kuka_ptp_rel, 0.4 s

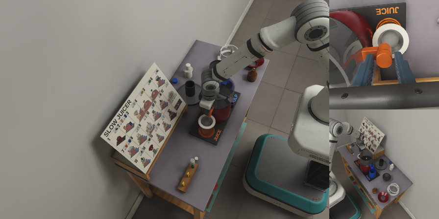R joints -23 32 107 -1 42 26, 536 199 205, 0 -1 -100, 4 100 -1, 32. Torso joints 542. Camera 349 774 1177, 33 -43 -84, -89 -45 -12

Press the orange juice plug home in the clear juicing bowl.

PTP_REL {A1 -5.39, A2 2.15, A3 -5.57, A4 -12.76, A5 10.55, A6 13.72}
GRIP(70.4)
